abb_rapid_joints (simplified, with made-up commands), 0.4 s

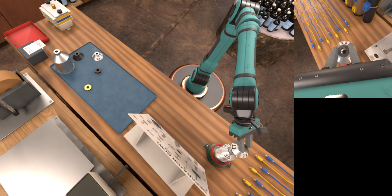R joints -40 -3 96 35 57 125, 508 519 241, 8 70 -71, 99 -11 0, 30. Base. Camera 961 377 874, -31 -35 -88, -84 53 8
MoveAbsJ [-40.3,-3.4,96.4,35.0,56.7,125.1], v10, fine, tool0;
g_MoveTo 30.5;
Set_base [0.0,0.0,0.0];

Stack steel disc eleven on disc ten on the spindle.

MoveAbsJ [-40.2,-3.5,98.5,36.0,55.0,123.5], v50, fine, tool0;
g_MoveTo 0.0;
Set_base [0.0,-0.1,0.0];
